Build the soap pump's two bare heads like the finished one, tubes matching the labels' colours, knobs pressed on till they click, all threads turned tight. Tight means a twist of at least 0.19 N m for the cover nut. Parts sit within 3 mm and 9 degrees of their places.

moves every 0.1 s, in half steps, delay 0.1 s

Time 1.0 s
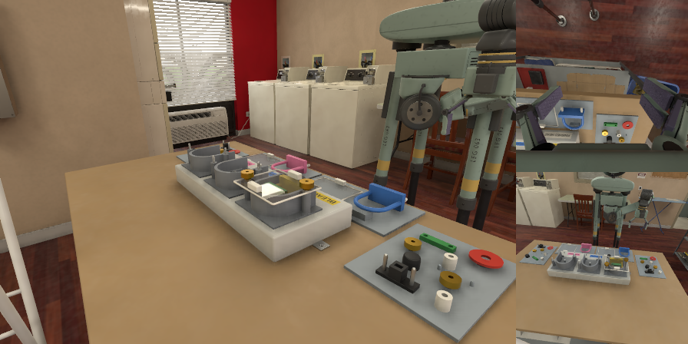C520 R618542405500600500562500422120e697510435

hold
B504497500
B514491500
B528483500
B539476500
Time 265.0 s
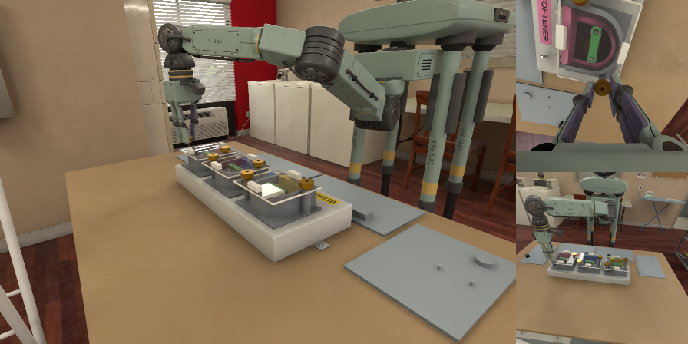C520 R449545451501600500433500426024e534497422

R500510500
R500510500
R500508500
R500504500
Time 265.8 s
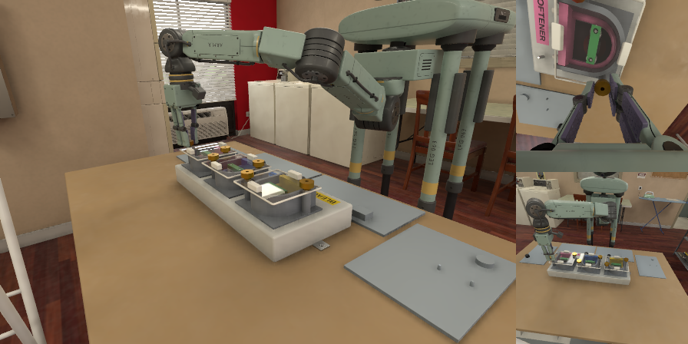C520 R449547451501600500430500428024e534498422

R500502500500558500500
R500502500500578500500
R500502500500590500500
R498502501500594500500
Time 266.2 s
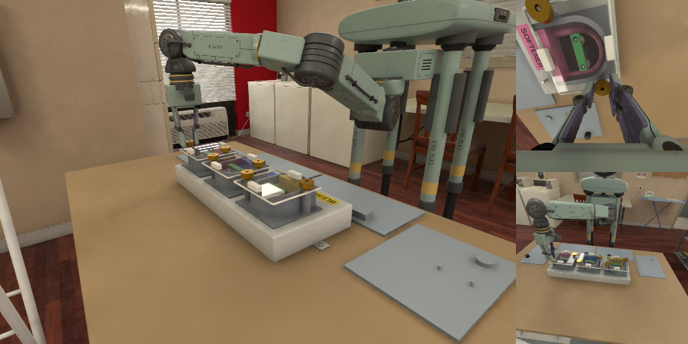C520 R449547451500600500403500475024e533501421

R498502501500596500500
R500502502500594500500
R500502502500594500500
R500502502500594500500
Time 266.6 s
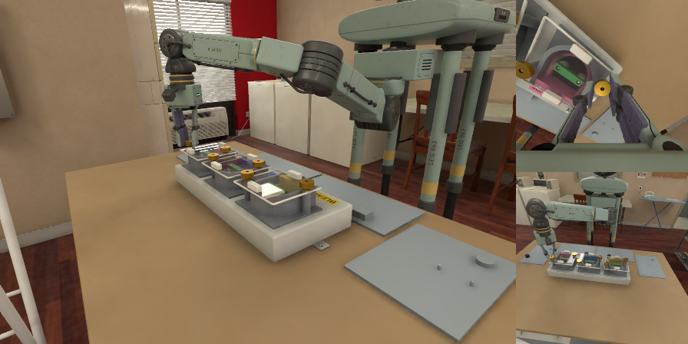C520 R449547451500600499410500544024e532504419

R500502502500596500500
R500502502500594500500
R500502502500594500500
R500502502500594500500
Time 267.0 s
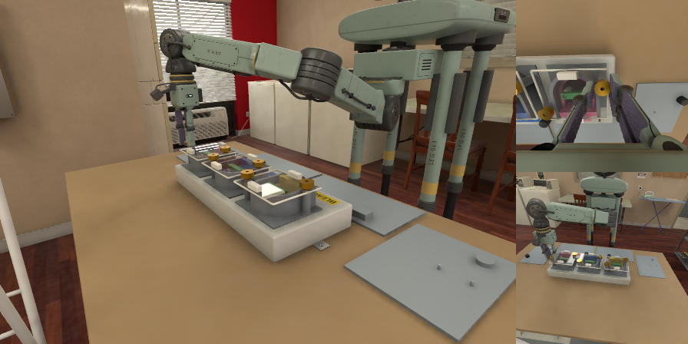C520 R449547451499600500470500595024e531507419

R500502502500594500500
R500502502500592500500
R500502502500592500500
R501504502500596500500
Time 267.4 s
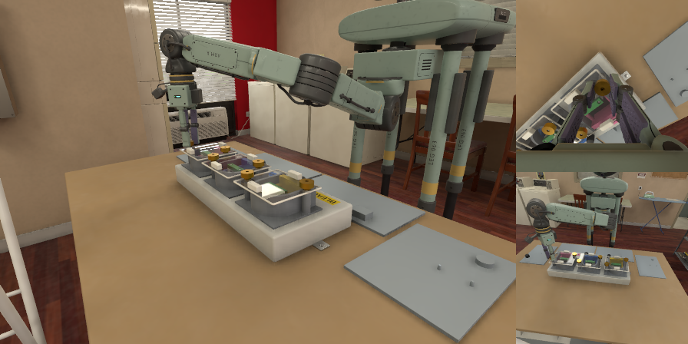C520 R449547451499600500538500592024e530510418

R501502502500594500500
R501502502500594500500
R501502502498594500500
R501502502498596500500
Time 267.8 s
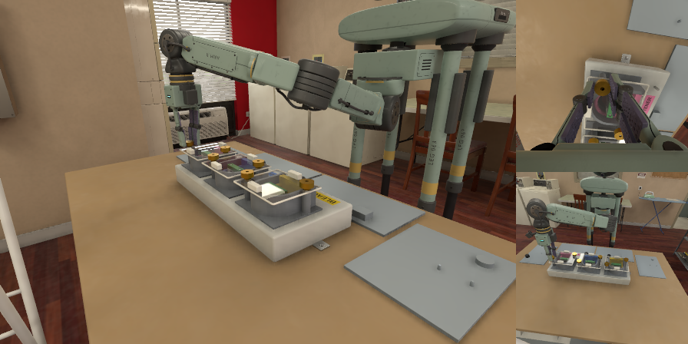C520 R449547451499600500585500553024e530512418

R501502502500596500500
R501502502500594500500
R502502500500594500500
R502500500500594500500
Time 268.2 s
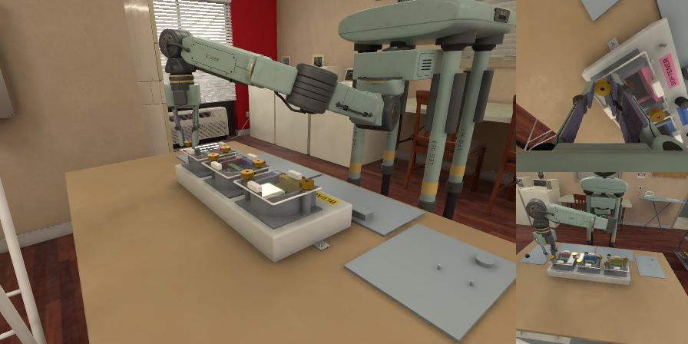C520 R449548451499600500599501484024e529514418

R502502500500594500500
R502502500500594500500
R502502500500596500500
R502502500500592500500
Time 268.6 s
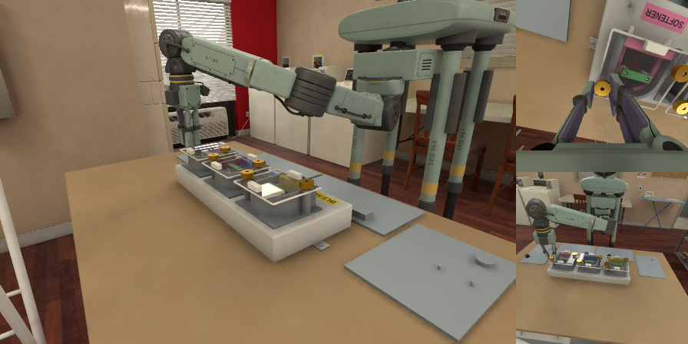C520 R449548451500600501558501418024e528516418

R500502500500594500500
R500502500500596500500
R500502500500584500500
R500502500500566500500
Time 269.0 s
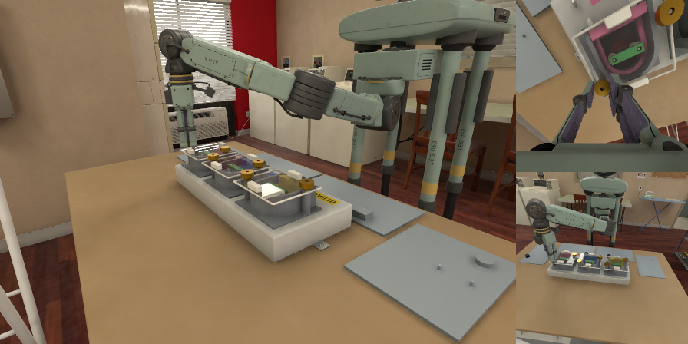C520 R449548451500600501502501400024e528517418

R500502500500542500500
R500502500500518500500
hold
hold
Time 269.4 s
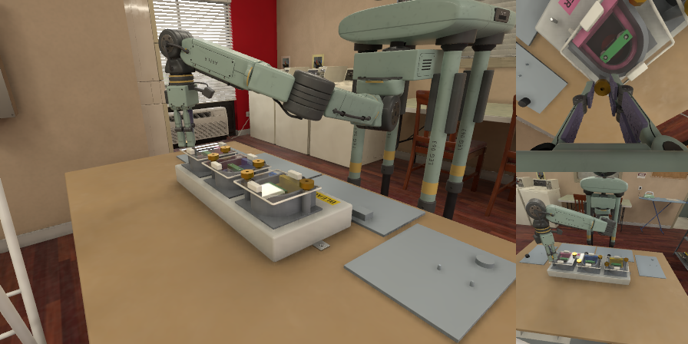C520 R449548451500600500483501402024e527517418

R500500500500478500510e508478500
R500502500500450500509e514454501
R500502500500422500500e516454502
R500498500500402500500
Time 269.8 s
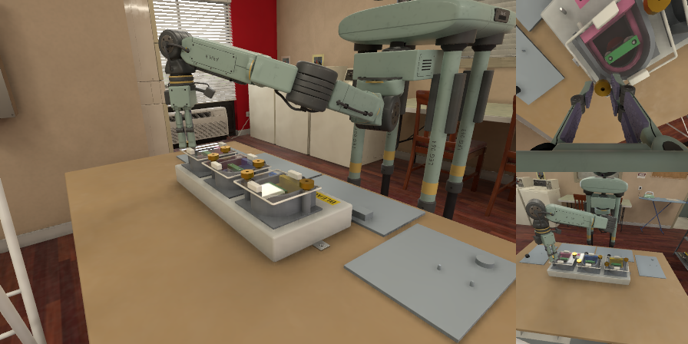C520 R449548451500600500517500401033e530510418

R500498500500394500500
R500498500500390500500
R500500498500392500500
R500500500500390500500
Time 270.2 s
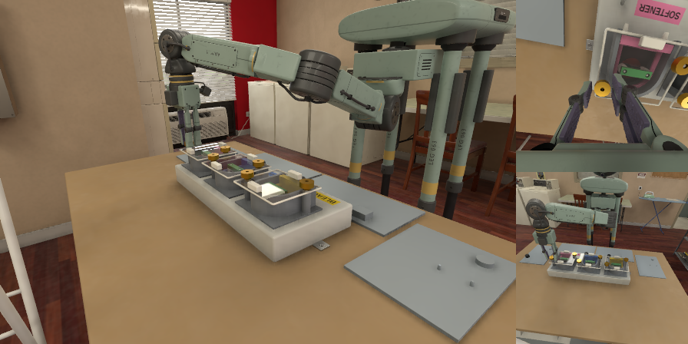C520 R449548451500600500588500453033e531506419

R500500500500390500500e504492501
R500498500500390500500
R500498500500392502500
R500498500500394502500
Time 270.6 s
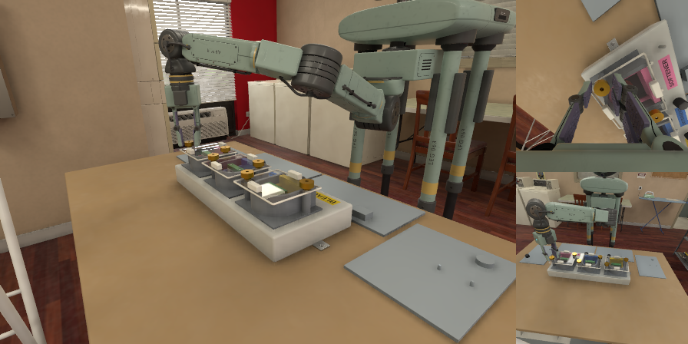C520 R449547451500600500597500523033e532504419

R500500500500392500500
R500500500500390500500
R500500500500390500500e501494502
R500500500500388500500e502502499
